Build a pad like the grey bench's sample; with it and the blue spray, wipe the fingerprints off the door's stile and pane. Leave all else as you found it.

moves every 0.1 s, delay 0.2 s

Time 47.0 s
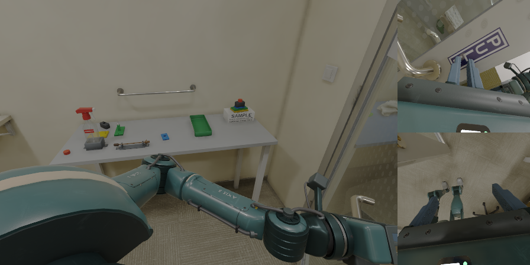C530 R608582240500600500570500429110e618550169 L593572294600500501501430429014e478582339 E546530

L575501472500504500500e558492464
L573500476499505500500e553487461
L568499480499504500500e547485458
L560500484500503500500e540484458
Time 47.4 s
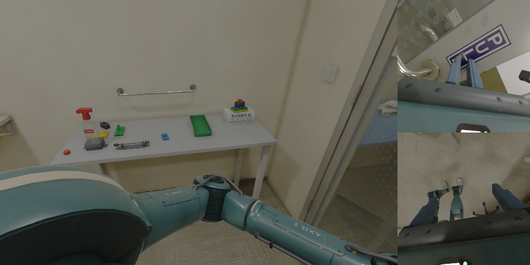C530 R608582240500600500570500429110e617550169 L623572280600500505503430429014e508583323 E546530

L555501488499502500500e535483456
L529501501498499502500
L487502519496495507500
L458503534494491511500e476497545
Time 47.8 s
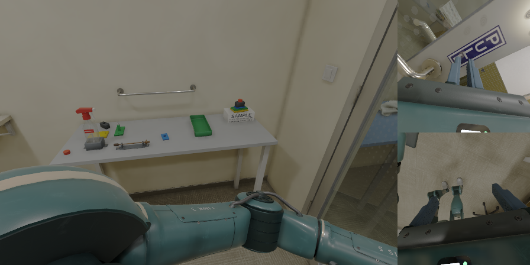C530 R608582240500600500570500429110e618550169 L650572272600500500500430429014e527576304 E546530

L444504540493489513500e468497550
L435505545492488515500e462496550
L431505547492487516500e458496545
L428504549491486516500e457494540
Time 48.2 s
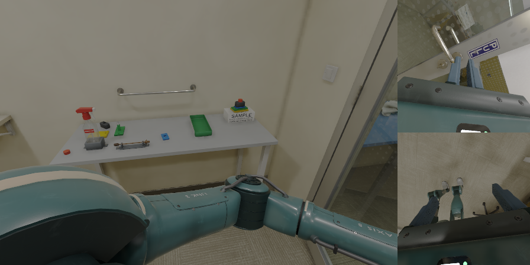C530 R608582240500600500570500429110e618550168 L637573283598514511518425436014e519574317 E546530

L428504548491485516500e456493535
L429503547491485516500e456491530
L430502544492485516500e456489526
L431501540492486516531e458488521
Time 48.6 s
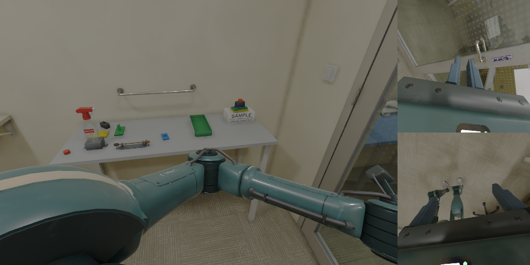C530 R608582240500600500570500429110e618550168 L606575303588539527547426452014e501572335 E546530

L433500535492493520500e456483520
L434500530491502526500e453477519
L436499525491508528500
L437496521490511529500
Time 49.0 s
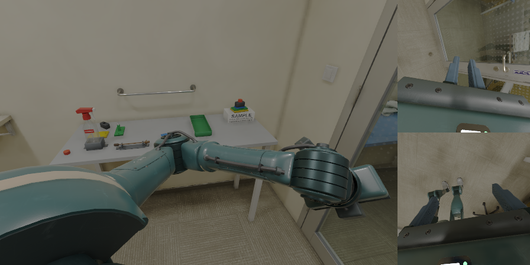C530 R608582240500600500570500429110e618550168 L576576320569563534572438470024e481566345 E546530

L438495518490511529500
L438494517490512529500e474478503
L439494517490512530500e473470503
Re500501501 L440493517490511529500e474464501
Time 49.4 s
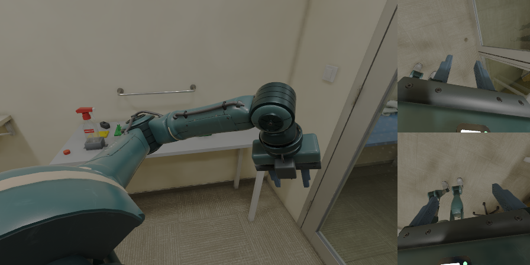C530 R608582240500600500570500429110e618550169 L548575329539591516588469464045e464556349 E546530

L456493513493507520500e481474500
L482496506497502508500e492490500
L497500502499500502500e500498500
Le502500500
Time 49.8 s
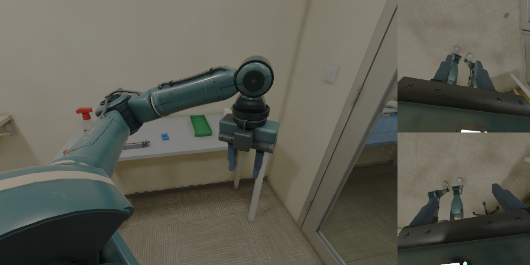C530 R608582240500600500570500429110e618550169 L525573335502600501587498452045e454544350 E546530

hold
hold
hold
B501501504
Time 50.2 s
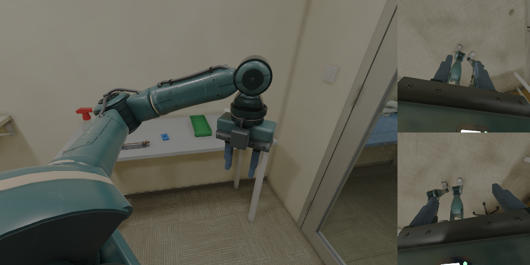C530 R608582240500600500570500429110e618550169 L524573336500600500587500451045e454544350 E546530

B505505512
B509510523
B512514535
B515518545
